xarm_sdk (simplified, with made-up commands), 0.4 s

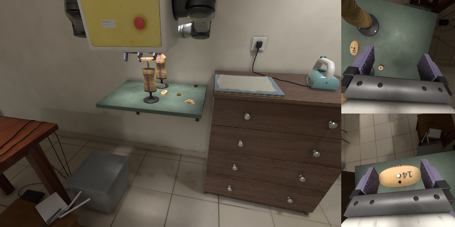R 346 103 1117, -76 -1 -64, -1 100 0, 88. L 449 253 1070, -51 0 -86, -1 100 0, 94. Base. Camera -642 -305 1340, 83 23 -51, 25 -97 -3
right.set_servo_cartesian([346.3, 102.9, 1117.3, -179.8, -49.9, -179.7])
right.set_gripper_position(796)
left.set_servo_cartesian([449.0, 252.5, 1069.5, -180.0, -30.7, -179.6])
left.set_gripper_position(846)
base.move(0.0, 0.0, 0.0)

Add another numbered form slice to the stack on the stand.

right.set_servo_cartesian([346.4, 102.8, 1102.0, -179.9, -49.9, -179.8])
right.set_gripper_position(744)
left.set_servo_cartesian([448.9, 252.6, 1069.3, -180.0, -30.7, -179.6])
base.move(0.0, -0.1, 0.0)
